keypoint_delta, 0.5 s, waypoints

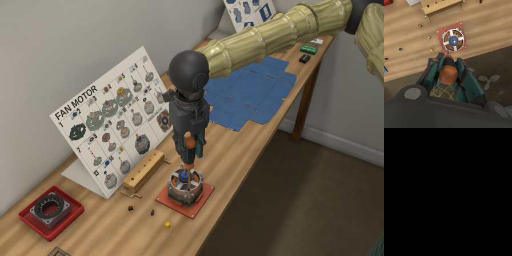R -4 674 659, 0 100 1, 90 0 43, 27. Camera 921, 0 68 74, 100 0 0

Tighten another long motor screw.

R499502501528501531477501468
